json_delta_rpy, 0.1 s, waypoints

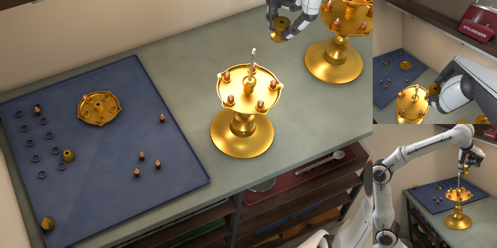R 486 -145 382, 0 30 -95, 100 8 3, 6, tips 21 48 176, 22 86 178, 10 64 89, -14 61 80, -31 60 73. Base. Camera -40 506 1182, 46 -34 -82, -60 -80 -1

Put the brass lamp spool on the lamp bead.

{"arm": {"position": {"x": 3.6, "y": 14.8, "z": -4.0}, "rotation": {"roll": -0.4, "pitch": 0.2, "yaw": 0.2}, "grip": 0.00, "thumb": {"thumb_x": 0.9, "thumb_y": 13.6, "thumb_z": -4.1}, "index": {"index_x": 2.0, "index_y": -14.1, "index_z": -4.3}, "middle": {"middle_x": -0.1, "middle_y": -0.6, "middle_z": 0.5}, "ring": {"ring_x": -0.2, "ring_y": 0.4, "ring_z": -0.2}, "little": {"little_x": 0.9, "little_y": -0.9, "little_z": 0.4}}, "base": {"forward": 0.0, "left": -0.2, "turn_left": 0.0}}
